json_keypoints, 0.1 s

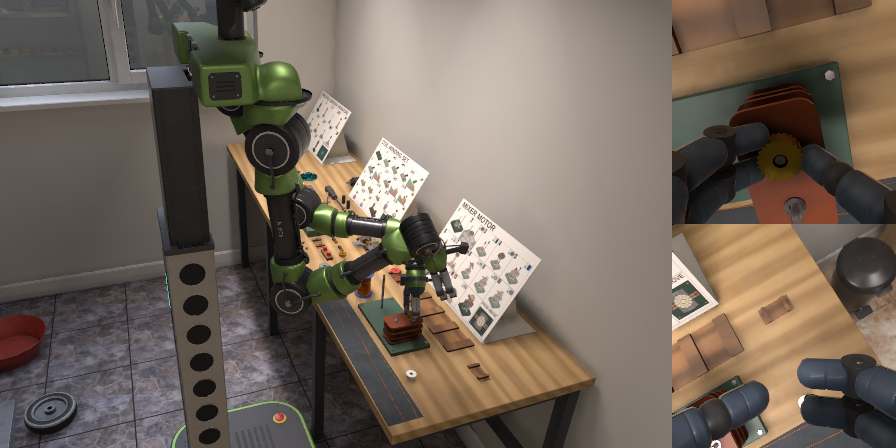R 475 -334 285, 41 -13 -91, -41 -91 -6, 16, tips 0 -17 129, 12 16 131, -12 16 131. L 478 -163 91, 0 0 -100, -30 -95 0, 18, tips 0 17 144, 12 -18 146, -12 -17 146. Base. Camera -198 -1322 1074, 31 83 -47, 94 -34 3
{"right": {"points": [426.2, -318.7, 393.7, 482.1, -317.6, 286.1, 467.5, -350.0, 284.0], "thumb": [0.0, -16.8, 129.4], "index": [11.5, 15.7, 130.6], "middle": [-11.5, 16.0, 130.7]}, "left": {"points": [477.5, -162.0, 211.4, 472.3, -180.5, 91.4, 483.6, -144.5, 91.3], "thumb": [0.0, 17.4, 144.2], "index": [11.5, -17.6, 145.8], "middle": [-11.5, -17.2, 145.6]}, "base": [0.0, 0.0, 0.000]}

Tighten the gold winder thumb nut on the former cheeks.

{"right": {"points": [426.1, -318.7, 393.7, 482.1, -317.5, 286.1, 467.4, -350.0, 284.0], "thumb": [0.0, -16.1, 129.3], "index": [11.5, 15.8, 130.5], "middle": [-11.5, 16.1, 130.6]}, "left": {"points": [477.8, -161.7, 212.4, 472.4, -172.2, 92.4, 483.9, -152.7, 92.3], "thumb": [0.0, 2.6, 138.3], "index": [11.5, -5.1, 141.3], "middle": [-11.5, -6.7, 142.1]}}
